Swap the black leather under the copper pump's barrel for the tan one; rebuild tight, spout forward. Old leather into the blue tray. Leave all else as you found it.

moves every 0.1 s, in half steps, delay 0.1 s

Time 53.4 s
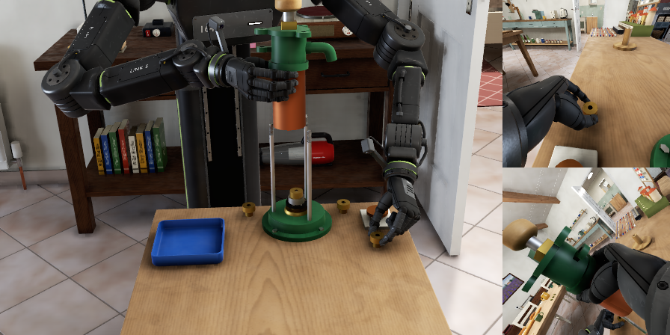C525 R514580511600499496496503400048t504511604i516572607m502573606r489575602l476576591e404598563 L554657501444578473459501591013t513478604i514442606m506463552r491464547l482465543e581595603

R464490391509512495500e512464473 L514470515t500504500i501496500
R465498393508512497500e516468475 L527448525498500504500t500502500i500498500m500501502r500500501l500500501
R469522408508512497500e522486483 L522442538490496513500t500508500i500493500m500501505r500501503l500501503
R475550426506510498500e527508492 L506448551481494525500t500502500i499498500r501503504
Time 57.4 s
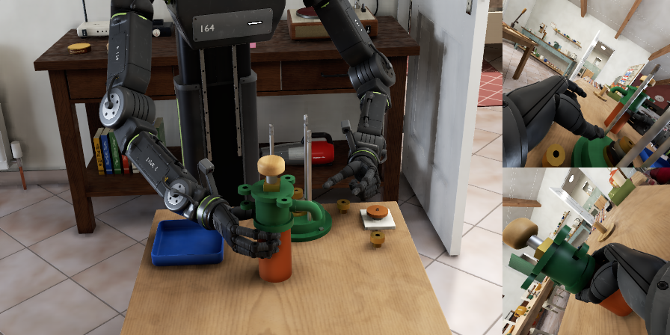C525 R506638482599497485486510402049t506511604i516572607m503573606r490575602l478577591e430616572 L539642521425516436439520577044t513500605i513422606m505464562r492467556l482468550e573622637

R497498500t501500500i500502501m500502500r500502500l500501500 L457500450
Rt501500500i500503501m500503500r500503500l499502499 L444504444
Rt501500500i500503500m500504500r500504500l499503499 L434506445
Rt504492500i501509498m500509500r500509500l498508497 L429508464
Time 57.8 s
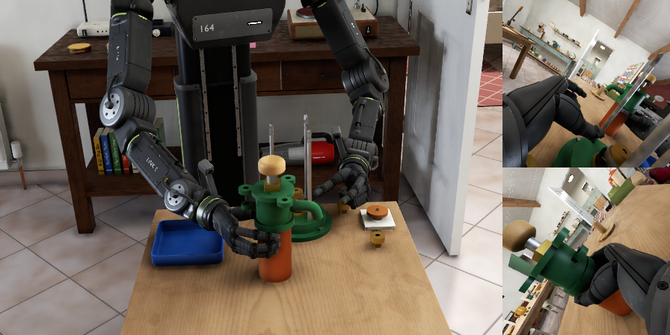C525 R506638482599497485486510402056t505506604i516576608m503575606r490577602l479577591e430616572 L532642513425516436439520577044t513500605i513422606m505464562r492467556l482468550e567623629

Rt507486500i502512497m500509500r500508500 L435506495
Rt508487500i502515496m500505500r500505500 L467498526
R496498505t504493500i501507498m501502499r500502500l499503498 L501490547
R478502507503500500500t501499500r500501500 L530488558t501505499i500499499
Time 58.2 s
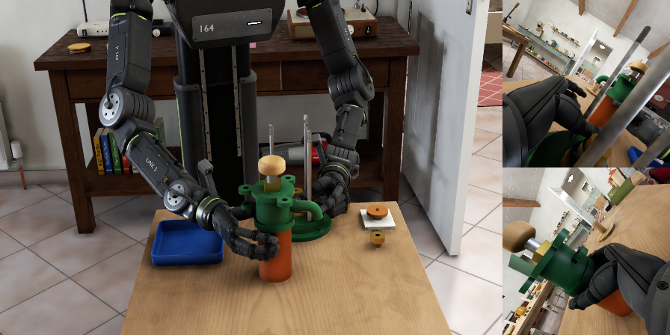C525 R506638481599497485486511402079t511494604i518587605m503584606r490586602l477583588e430616572 L522643509425516436439520577040t511495605i513422606m505464562r492467556l482468550e558626625

R451502512m500502499 L545490559t503511498
R421502515r500499500 L549492528t503514498
R405500518m500501500r500499500 L541496484t503516498
R405500515 L506500450t503513498
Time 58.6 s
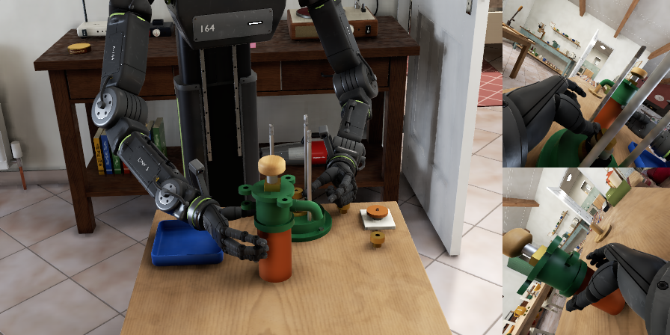C525 R497638483599497485485512402080t513493604i518589604m503586605r490586602l477583589e420616574 L529642517425516436439520577042t512497604i513421605m505464562r492467556l482468550e565625632

R419500512 L470506438t501503500
R446498509 L442508461t499497501
R471498508i500499500 L440506494t498495501
R491496505499500498500i500497501 L468498527t499496501
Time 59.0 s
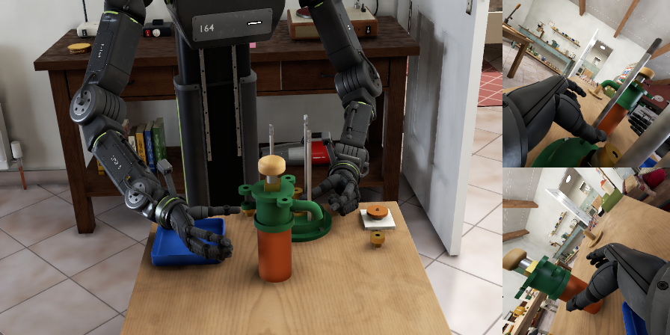C525 R485639484599497485485512402080t513493604i518589604m503586605r490586602l477583588e411616577 L525643508425516436439520577048t514503604i513421605m505464562r492467556l482468550e559625624

Ri500497501 L503490546
L531490560
L546490560t503511499
L549492528t504513498
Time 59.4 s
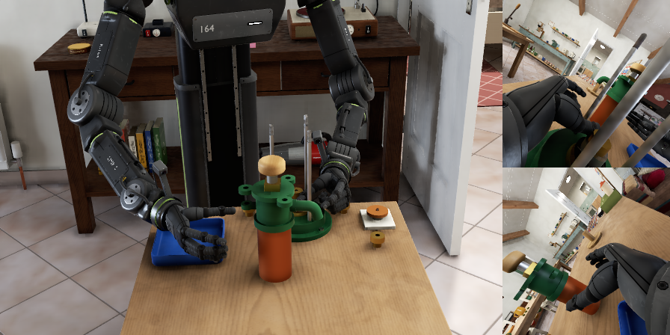C525 R485639484599497485485512402080t513493604i518586605m503586605r490586602l477583588e412616577 L525643513425516436439520577035t510490605i513421605m505464562r492467556l482468550e560627630

L541496484t504516498
L506502450t503514498
L468508439t500503499
L442508461t499497500
